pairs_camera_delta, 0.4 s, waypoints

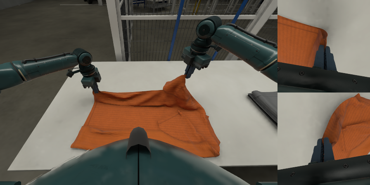R 239 -85 526, -1 66 75, 42 68 -60, 4. L -241 -11 613, -1 67 74, 3 -74 67, 3. Base. Head 0 48. Camera 1336, 0 -67 -74

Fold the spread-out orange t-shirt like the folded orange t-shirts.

R: position x=+1 y=-21 z=+26 rotation rx=+0.0 ry=+0.8 rz=+0.9 grip=-4 | L: position x=+1 y=-5 z=+14 grip=-2 | base forward=+0 left=+0 turn_left=+0.0 | head pan=-0.1 tilt=+0.0
